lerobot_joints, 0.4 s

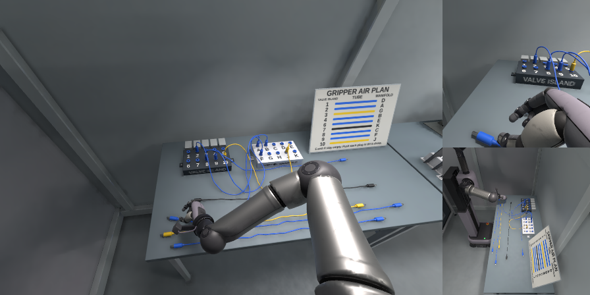R joints 85 23 53 121 0 66 -11, 416 95 62, 19 67 -71, 96 -27 0, 10, tips 13 23 104, 13 55 105, 5 36 62, -8 34 55. Torso joints 822. Base. Camera 131 -9 676, 69 -7 -72, -11 -99 0
{"j1.pos": 85.4, "j2.pos": 23.3, "j3.pos": 52.6, "j4.pos": 121.5, "j5.pos": 0.5, "j6.pos": 65.8, "j7.pos": -10.8, "grip.pos": 12, "thumb_x.pos": 12.6, "thumb_y.pos": 23.3, "thumb_z.pos": 104.2, "index_x.pos": 12.9, "index_y.pos": 55.2, "index_z.pos": 105.1, "middle_x.pos": 5.4, "middle_y.pos": 36.3, "middle_z.pos": 62.1, "ring_x.pos": -8.2, "ring_y.pos": 33.8, "ring_z.pos": 55.2, "t1.pos": 821.8, "forward.pos": 0.0, "left.pos": 0.0, "turn_left.pos": 0.0}

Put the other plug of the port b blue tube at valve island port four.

{"j1.pos": 83.6, "j2.pos": 21.9, "j3.pos": 52.2, "j4.pos": 119.1, "j5.pos": -1.1, "j6.pos": 65.0, "j7.pos": -9.9, "grip.pos": 12, "thumb_x.pos": 12.5, "thumb_y.pos": 23.2, "thumb_z.pos": 104.2, "index_x.pos": 12.8, "index_y.pos": 54.6, "index_z.pos": 105.0, "middle_x.pos": 5.4, "middle_y.pos": 36.9, "middle_z.pos": 61.7, "ring_x.pos": -8.2, "ring_y.pos": 33.7, "ring_z.pos": 54.7, "t1.pos": 821.7, "forward.pos": 0.0, "left.pos": -0.2, "turn_left.pos": 0.0}
